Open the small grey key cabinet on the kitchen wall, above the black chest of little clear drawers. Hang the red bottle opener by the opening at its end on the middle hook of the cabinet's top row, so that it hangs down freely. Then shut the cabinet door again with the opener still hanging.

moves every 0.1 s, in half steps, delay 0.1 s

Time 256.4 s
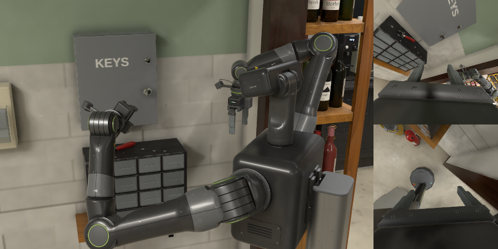C519 R548645656500600500548500588110e618569647 L455615602520523595556417508060e447669518

L517494600501498482500
L517498600501496482500
L517500600501496482500
L515502599500498483500
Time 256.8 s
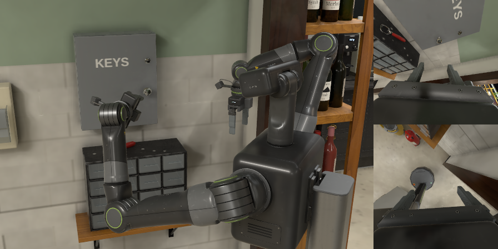C519 R548645656500600500548500588110e619569648 L459614625522519596542410508060e455671545

L514504597500498483500
L511502595501498484500
L509500588503496486500
L506498568501496487500
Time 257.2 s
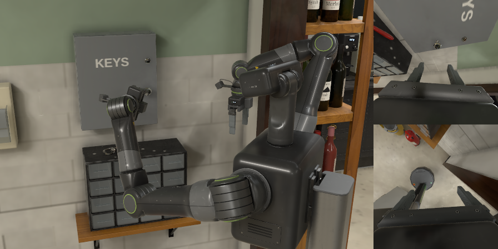C519 R548645656500600500548500588110e618569647 L462614648524516596530405508060e466669562

L503494545503498491500
L499496518
L497498500
L499498493500498500500
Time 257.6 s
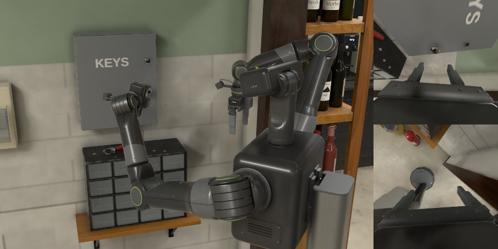C519 R548645656500600500548500588110e618569647 L463614657523513596525403507060e471667569

hold
hold
hold
hold
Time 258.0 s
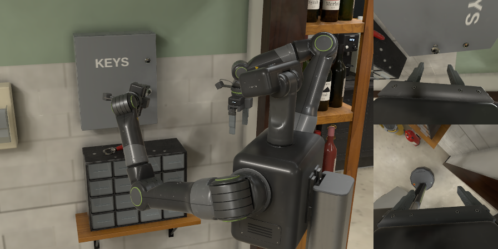C519 R548645656500600500548500588110e618569647 L462614657523513597525403507060e471667569

L500498494
L500496492
hold
hold
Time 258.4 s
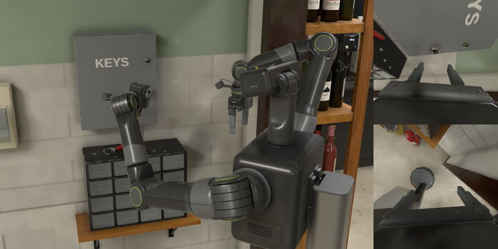C519 R548645656500600500548500588110e618569647 L462613657522513597525403507060e471667568

hold
L501500501
L500502523
L498504545
L496506564
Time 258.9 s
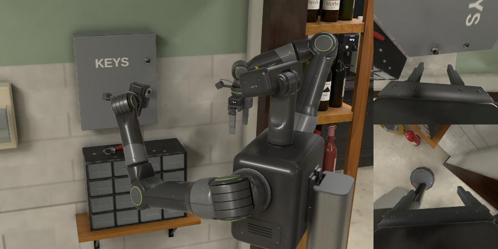C519 R548645656500600500548500588110e618569647 L462614659523513597525403508060e472666569

L498506574
L504506568
L508506555
L508504541
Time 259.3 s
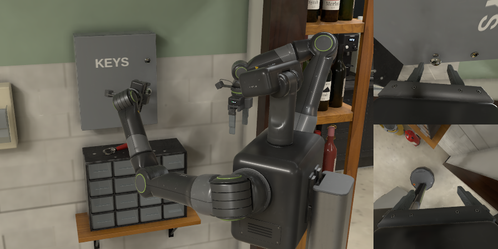C519 R548645656500600500548500588110e618569647 L462616675523513596525403508060e475658575

L506500528
L504500513
hold
L501500496500498500500
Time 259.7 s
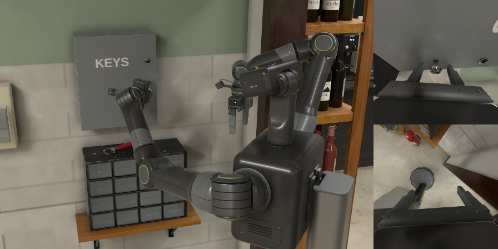C519 R548645656500600500548500588110e618568647 L463616683523513597525403507060e477654578

L501498496500498500460
L503498494500500500460
L503498494500500500460
hold
